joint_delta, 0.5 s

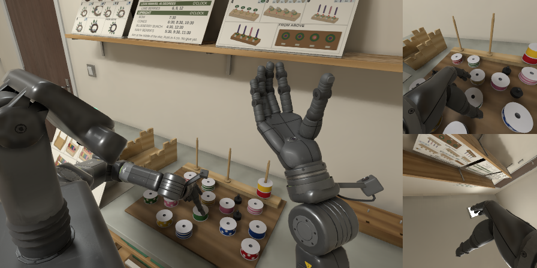R joints 53 13 -12 125 -95 21 -14, 367 -96 620, -7 7 99, 33 94 -5, 96, tips 15 -12 123, 21 106 124, 4 106 125, -13 107 122, -28 104 102. L joints 51 54 -63 131 22 -104 133, 445 252 75, 42 -21 -88, -45 -90 0, 90, tips 16 6 125, 23 -99 126, 6 -99 126, -10 -40 66, -22 -39 60. Torso joints 302. Base. Camera 39 -307 692, 53 73 -43, 82 -58 2

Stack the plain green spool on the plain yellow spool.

Rt500500500i500500500r500500500l500500500 L453492474468441545518461t499479500i500520500m500516500r500500500l500500500
